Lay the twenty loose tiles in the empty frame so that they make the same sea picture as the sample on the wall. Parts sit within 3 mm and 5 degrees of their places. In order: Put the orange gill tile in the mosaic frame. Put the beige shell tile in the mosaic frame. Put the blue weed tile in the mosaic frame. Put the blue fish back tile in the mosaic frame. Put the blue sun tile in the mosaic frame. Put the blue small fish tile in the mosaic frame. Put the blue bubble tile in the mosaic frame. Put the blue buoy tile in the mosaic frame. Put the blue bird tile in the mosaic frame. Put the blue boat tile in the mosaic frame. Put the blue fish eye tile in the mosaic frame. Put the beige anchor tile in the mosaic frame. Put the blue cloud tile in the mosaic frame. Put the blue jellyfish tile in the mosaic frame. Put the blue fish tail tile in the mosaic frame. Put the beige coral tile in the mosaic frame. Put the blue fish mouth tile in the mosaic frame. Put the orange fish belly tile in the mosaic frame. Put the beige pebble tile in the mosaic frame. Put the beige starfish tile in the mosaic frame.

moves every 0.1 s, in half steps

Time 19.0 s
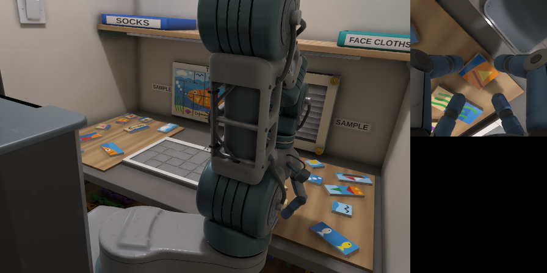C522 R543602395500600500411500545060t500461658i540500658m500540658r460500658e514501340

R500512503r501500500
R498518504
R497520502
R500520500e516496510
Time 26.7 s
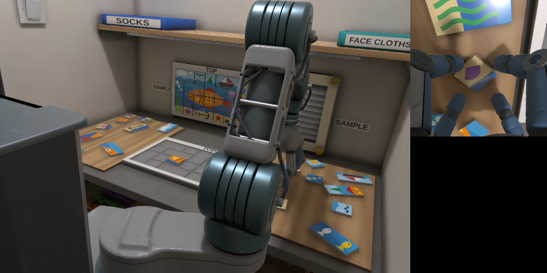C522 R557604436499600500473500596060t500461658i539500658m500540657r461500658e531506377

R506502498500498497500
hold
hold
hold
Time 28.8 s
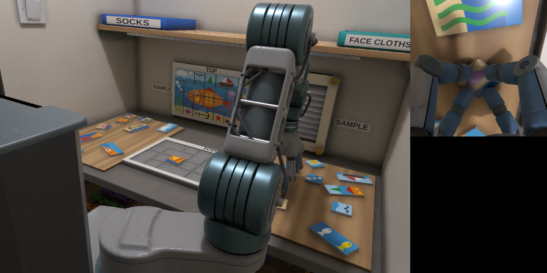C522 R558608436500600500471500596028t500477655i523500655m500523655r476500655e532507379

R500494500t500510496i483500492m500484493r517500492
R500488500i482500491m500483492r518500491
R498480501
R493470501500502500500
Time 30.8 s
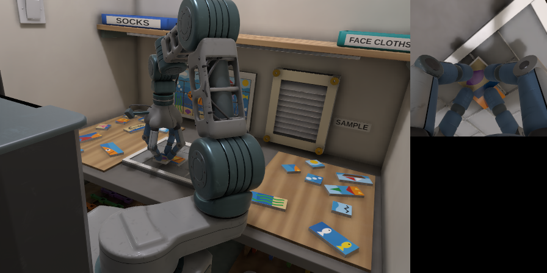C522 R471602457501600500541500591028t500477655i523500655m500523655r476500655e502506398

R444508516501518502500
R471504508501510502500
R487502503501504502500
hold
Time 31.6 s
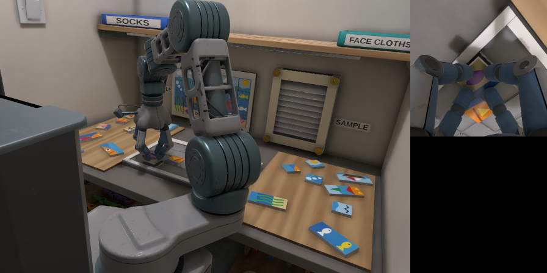C522 R465603458500600500547500588028t500477655i523500655m500523655r476500655e497507402

R500512500
R500512500
R500508500t500505497i489500494m500490495r511500494
R500506500t500495501i503500500m500503500r497500500
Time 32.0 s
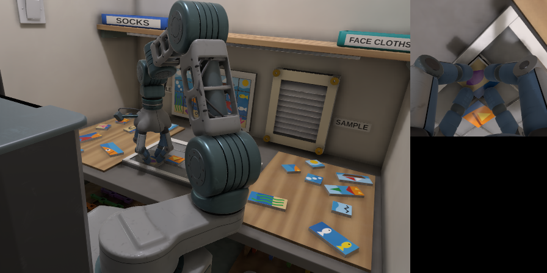C522 R465606458500600500547500588028t500477655i523500655m500523655r476500655e497508402

R500500500t500487502i513500502m500512502r488500502
R500496500t500486503i515500503m500515503r486500503
Rm500512503
R500498500i506500501r494500501
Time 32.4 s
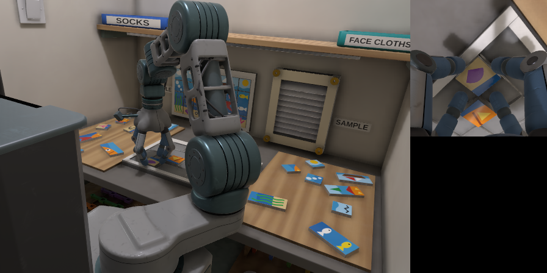C522 R465605458500600500547500588054t500463658i536500658m500536657r464500658e497508402

Rt500499500r498500500
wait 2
R500496500t500489500i511500500m500512500r488500500
R502492499t500486500i514500500m500515500r486500500
R506486498500498500500r487500500
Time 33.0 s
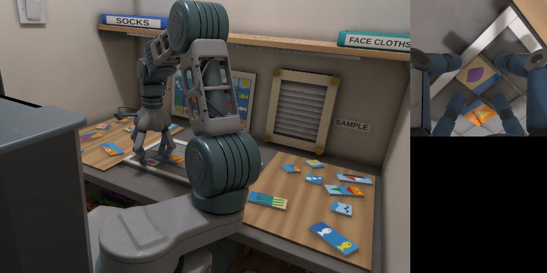C522 R465604458500600500547500588072t500454658i545500658m500545658r455500658e497507402

R513482495500494500500
R535484483500486500500
R557490468500478500500
R588494454500470500500
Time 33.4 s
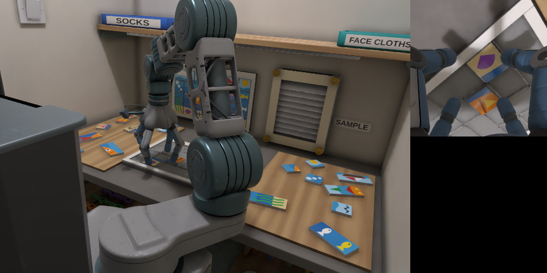C522 R472602455500600500538500592084t500449658i551500658m500552658r449500658e501505397

R610498442500464500500
R625500436500462500500
R631500431499464498500
R632500432499464498500
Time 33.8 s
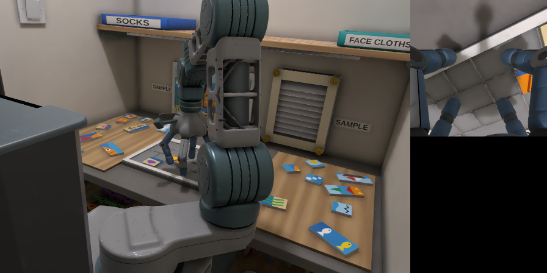C522 R496601442500600501513499599084t500449658i551500658m500552658r449500658e513502380

R632500432497462500500
R631500431497462500500
R631500431499462498500
R628504433500462497500
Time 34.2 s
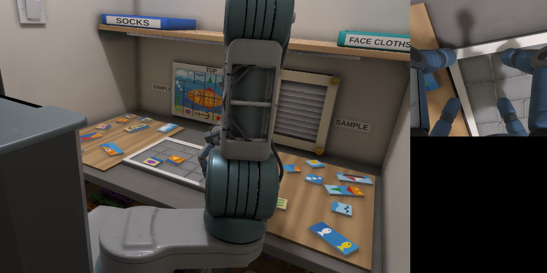C522 R524601428499600500485499599084t500449658i551500658m500552658r449500657e520500365

R619508438499464498500
R599510451499468498500
R574512462499472498500
R546510477499480498500
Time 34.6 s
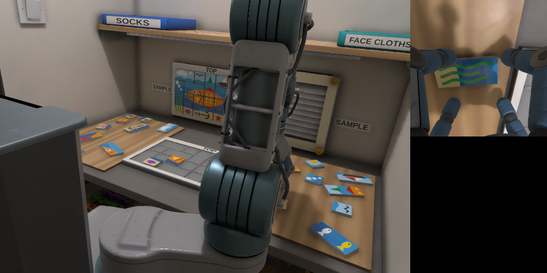C522 R545603417499600500462500593084t500449658i551500658m500552658r449500657e523501359

R523506490500490497500
hold
hold
R500500500
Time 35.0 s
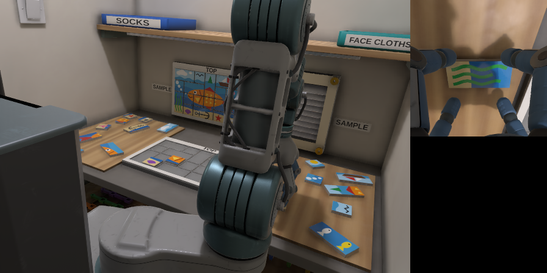C522 R548604415500600500458500591084t500449658i551500658m500552658r449500657e524501359

Re505506496
hold
hold
hold
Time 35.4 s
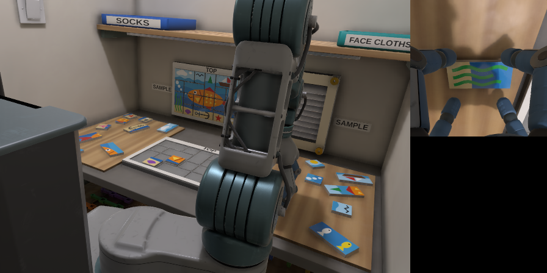C522 R548604415500600500458500591084t500449658i551500658m500552658r449500657e524501358

R500508503
R498516501
R498520501
R500518500498498501500t500505500i495500500m500495500r505500500
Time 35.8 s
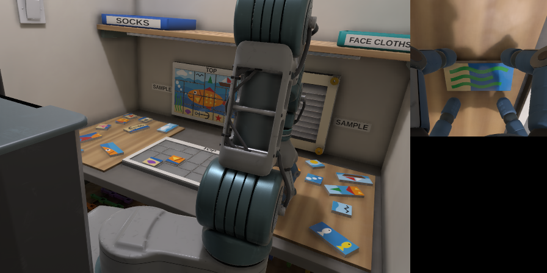C522 R548607416500600500458500591084t500449658i551500658m500552658r449500657e525502360

R500514500
R500510500500500500500t500505500i495500500m500494500r505500500
Rt500505500i494500500m500494500r505500500
Rt500505500i494500500m500494500r505500500
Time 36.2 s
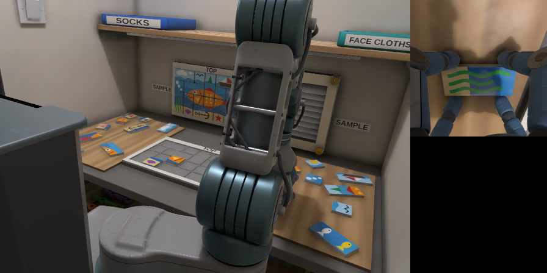C522 R548609416500600500458500591073t500454658i546500658m500546658r454500658e525502361

Rt500505500i494500500m500494500r505500500
Rt500503499i495500499m500495499r505500499
Rt500509497i485500495m500485495r514500496
Rt500514495i476500492m500476492r524500492
Rt500516495i474500491m500474491r526500491
R500500500t500512497i478500493m500479493r521500494
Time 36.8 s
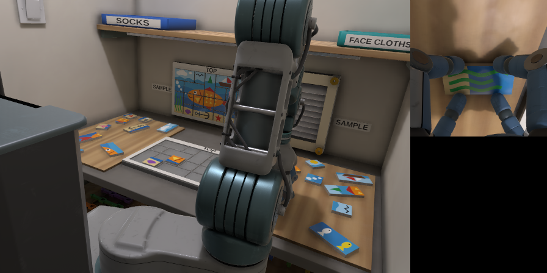C522 R548608416500600500458500591056t500462655i538500656m500537656r463500656e525502361

R500502500t500511497i481500493m500481494r518500494
R500500500t500512497i479500493m500480494r519500494
R500498500t500513496i478500492m500479493r520500493
R500494500
R500490500
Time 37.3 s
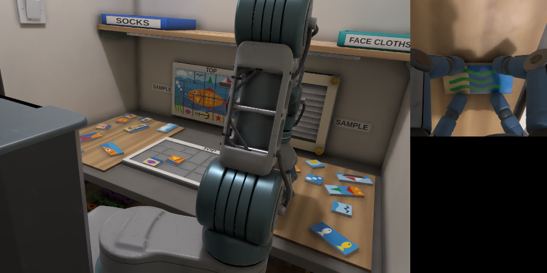C522 R548608416500600500458500591056t500463656i537500656m500537656r463500656e525502361

R498480501500502500500
R494468502500506500500
R479466512500516500500
R457474526500530500500
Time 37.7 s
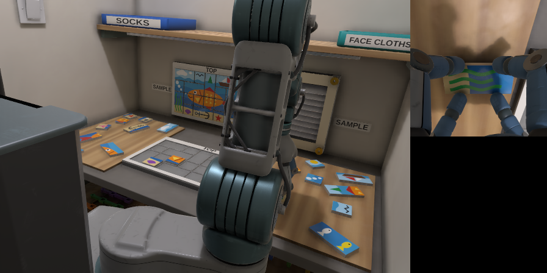C522 R546602417500600500463500593056t500463656i537500656m500537656r463500656e523501358

R432486543500544500500
R408494557500552500500
R389500566500558500500
R380500574500560500500
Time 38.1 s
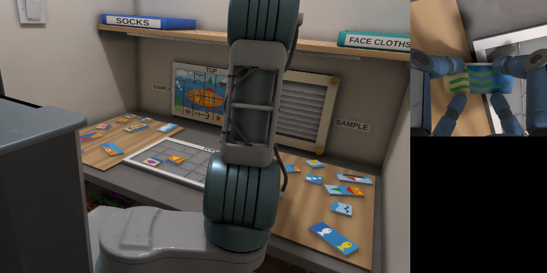C522 R528601427501600500498500600056t500463656i537500656m500537656r463500656e520501365

R377500576501562502500
R375500574501562502500
R377500573501560502500
R375500574501560502500
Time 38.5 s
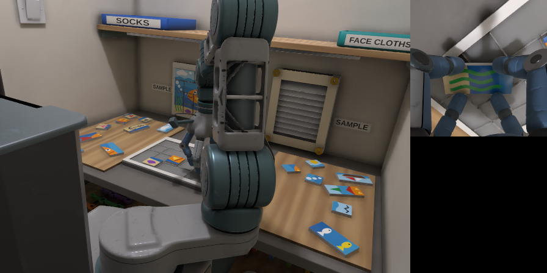C522 R502601443501600500541500591056t500463656i537500656m500537656r463500656e514502380

R375500574501562502500
R377500573501562502500e447524582
R380502574501560502500
R385504570501560502500
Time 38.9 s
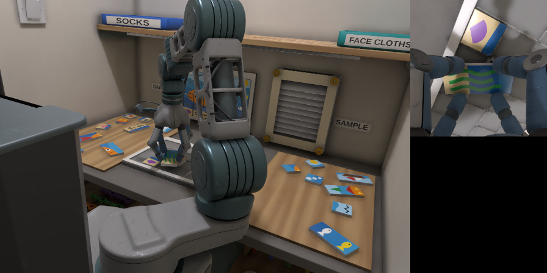C522 R476601458500600499576500565056t500463656i537500656m500537656r463500656e503506398

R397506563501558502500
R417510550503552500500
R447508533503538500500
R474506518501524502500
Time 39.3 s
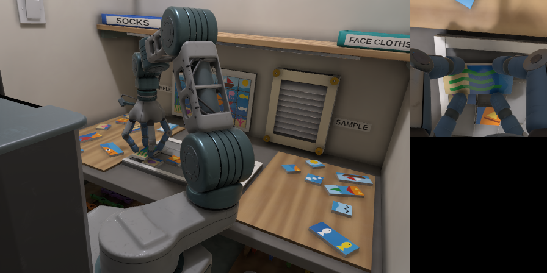C522 R458603469501600500594500534056t500463656i537500656m500537656r463500656e491511411

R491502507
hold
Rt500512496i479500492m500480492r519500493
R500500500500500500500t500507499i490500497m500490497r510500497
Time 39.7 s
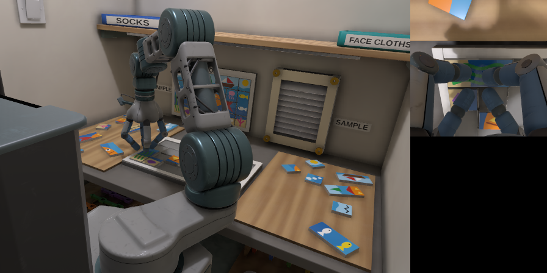C522 R457603470500600500595500530024t500475652i517500649m500518650r481500650e491511412

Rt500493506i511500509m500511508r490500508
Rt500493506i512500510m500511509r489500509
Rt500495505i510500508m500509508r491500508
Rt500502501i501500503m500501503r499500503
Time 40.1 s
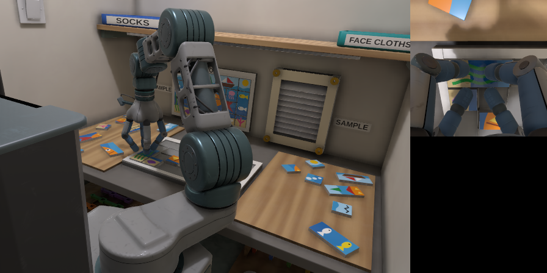C522 R457603470500600500595500530036t500471657i525500657m500525657r474500657e491511412

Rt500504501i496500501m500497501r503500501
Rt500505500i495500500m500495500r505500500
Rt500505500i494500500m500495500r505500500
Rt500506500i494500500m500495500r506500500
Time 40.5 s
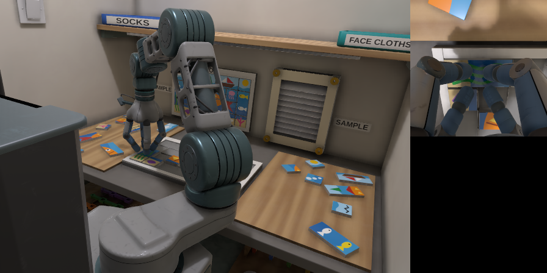C522 R457603470500600500595500530026t500476658i521500658m500521658r478500658e491511412

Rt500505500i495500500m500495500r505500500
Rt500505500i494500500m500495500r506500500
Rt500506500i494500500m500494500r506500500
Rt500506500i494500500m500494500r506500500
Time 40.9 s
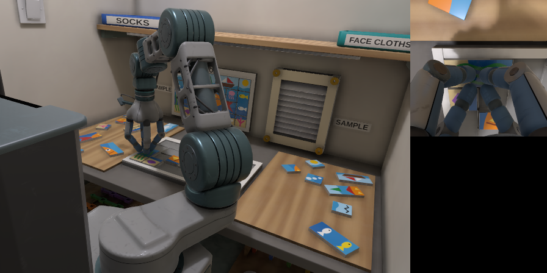C522 R457603470500600500595500530014t500482658i514500658m500515658r485500658e491511412

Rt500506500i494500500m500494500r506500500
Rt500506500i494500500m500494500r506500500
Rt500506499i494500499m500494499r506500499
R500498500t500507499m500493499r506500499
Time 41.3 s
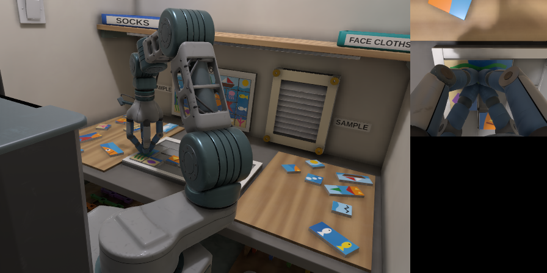C522 R457603470500600500595500530005t500488659i511500659m500512659r489500659e491511412

R500496500t500505497i492500496m500492496r507500496
R503492498500498500500t500500498i497500497m500497497r502500497
R511488494500494500500t500487500i515500500m500515500r485500500
R529488482500484500500t500470501i529500500m500532500r468500500
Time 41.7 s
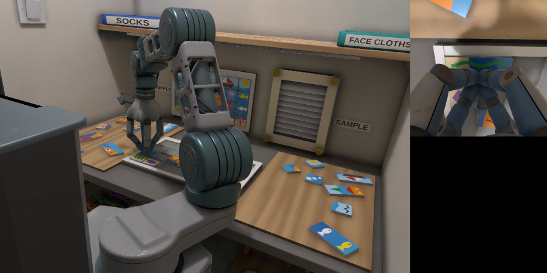C522 R458601469500600500595500532009t500486658i512500659m500513659r487500658e491510411

R554492468500468500500t500468500i533500499m500535499r464500499
R571498457500458500500i531500498m500529498r470500499
R577500455500454500500t500485498i519500498
R563500464500460500500r492500499
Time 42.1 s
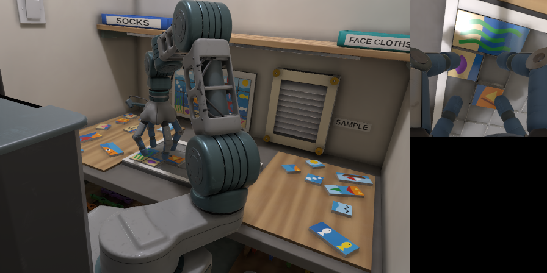C522 R471601462500600500583500556076t500454658i547500658m500548658r451500658e500507402

R540500476500476500500
R519500488499488498500
hold
hold
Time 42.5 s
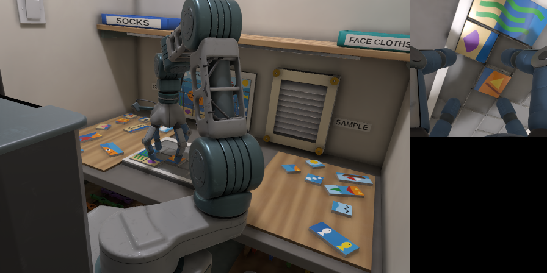C522 R476601458500600500575500566084t500449657i551500657m500551658r448500657e503506398

hold
R494500505500506500500t500498500i502500500m500502500r498500500
R483502511500512500500
R458504525500524500500i502500500m500502500
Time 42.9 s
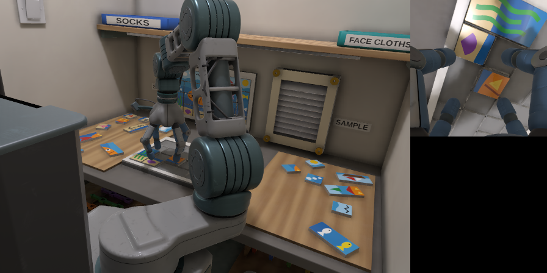C522 R475601459500600500578500563086t500448657i552500657m500552657r447500657e502506399

R436504538500538500500
R423508545500546500500
R426512542500544500500
R448514531501532502500
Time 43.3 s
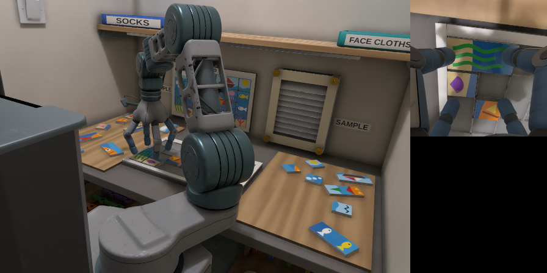C522 R461602468500600499593500537087t500447657i553500657m500553657r447500657e493509410

R471512518501518502500
R489508506
hold
hold
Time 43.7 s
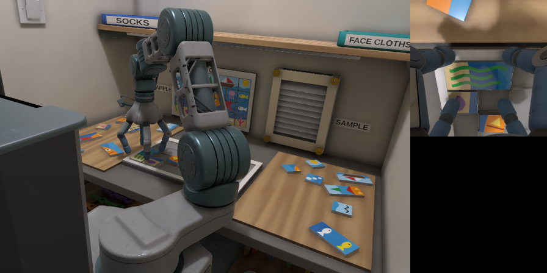C522 R456604470500600500596500529087t500447657i553500657m500553657r447500657e490511412

hold
R501496502t500506500i494500500m500494500r506500500
R501494502t500512500i488500500m500488500r512500500
R504490499500498500500t500512500i488500500m500488500r512500500
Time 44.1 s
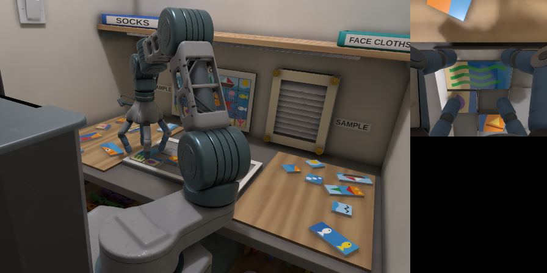C522 R457604470500600500595500530078t500452657i549500657m500549658r451500657e490511412

R513486497500494500500t500501500i497500500m500497500r502500500
R536488497500482500500t500507499i489500498m500489498r511500498
R563492496500470500500t500503499i496500499m500496499r504500499
R596496496500462500500t500510498i487500497m500486497r514500497
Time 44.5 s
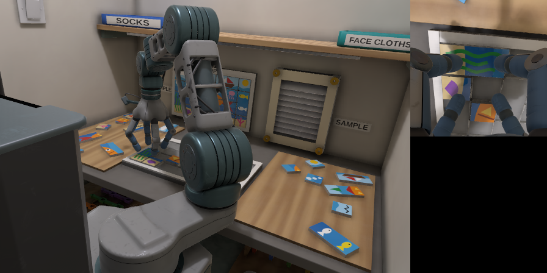C522 R464601470500600500591500541059t500460657i539500657m500538657r461500656e494509410

R619498493500458500500t500499501i501500501m500501501r499500501
R635500494500454500500t500504500i493500499m500493499r506500499
R641500492500454500500t500497502i505500502m500506502r495500502e564502468
R643500492499454498500t500498500m500504501
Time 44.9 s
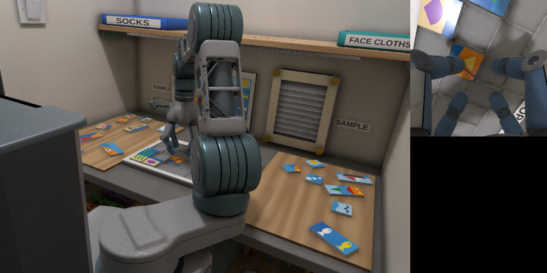C522 R491601468499600500574500568052t500463657i534500656m500534656r465500656e507508403

R642500490499454498500
R639500493500452500500t500499500
R642500493500452500500
R643500492502454499500
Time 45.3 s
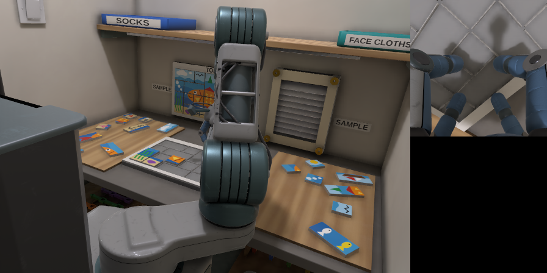C522 R520601467499600500547501588059t500461657i539500658m500539657r461500658e518509400

R642500493500454497500
R641500492500454497500
R642500493500452500500
R636504493500452500500
